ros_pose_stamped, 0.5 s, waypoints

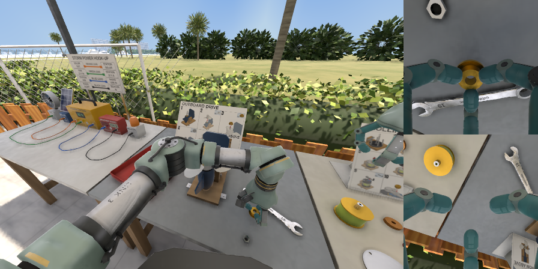R 428 -427 295, 0 0 -100, 29 96 0, 46, tips 0 -31 133, 27 16 133, -26 16 133. L 400 -154 50, 0 0 -100, 45 89 0, 21, tips 0 19 132, 17 -9 131, -16 -9 131. Base. Camera 115 6 535, 85 9 -52, 10 -100 0
right_pose: {position: {x: 0.4278, y: -0.4265, z: 0.2954}, orientation: {x: 0.146, y: 0.989, z: 0.002, w: 0.001}}
right_gripper: {position: 0.0458}
right_thumb: {thumb_x: 0.0000, thumb_y: -0.0311, thumb_z: 0.1329}
right_index: {index_x: 0.0266, index_y: 0.0158, index_z: 0.1325}
right_middle: {middle_x: -0.0264, middle_y: 0.0157, middle_z: 0.1326}
left_pose: {position: {x: 0.4002, y: -0.1542, z: 0.0501}, orientation: {x: -0.230, y: -0.973, z: -0.001, w: 0.001}}
left_gripper: {position: 0.0214}
left_thumb: {thumb_x: 0.0000, thumb_y: 0.0187, thumb_z: 0.1319}
left_index: {index_x: 0.0165, index_y: -0.0094, index_z: 0.1315}
left_middle: {middle_x: -0.0161, middle_y: -0.0089, middle_z: 0.1312}
base: {forward: 0.0000, left: 0.0000, turn_left: 0.000}

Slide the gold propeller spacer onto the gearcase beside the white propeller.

right_pose: {position: {x: 0.4275, y: -0.4265, z: 0.2957}, orientation: {x: 0.146, y: 0.989, z: 0.002, w: 0.001}}
right_gripper: {position: 0.0463}
right_thumb: {thumb_x: 0.0000, thumb_y: -0.0312, thumb_z: 0.1324}
right_index: {index_x: 0.0262, index_y: 0.0158, index_z: 0.1329}
right_middle: {middle_x: -0.0267, middle_y: 0.0156, middle_z: 0.1319}
left_pose: {position: {x: 0.4187, y: -0.1226, z: 0.2461}, orientation: {x: -0.230, y: -0.973, z: -0.001, w: 0.001}}
left_gripper: {position: 0.0065}
left_thumb: {thumb_x: 0.0000, thumb_y: 0.0140, thumb_z: 0.1293}
left_index: {index_x: 0.0099, index_y: -0.0057, index_z: 0.1276}
left_middle: {middle_x: -0.0092, middle_y: -0.0052, middle_z: 0.1269}
base: {forward: 0.0003, left: 0.0001, turn_left: 0.000}
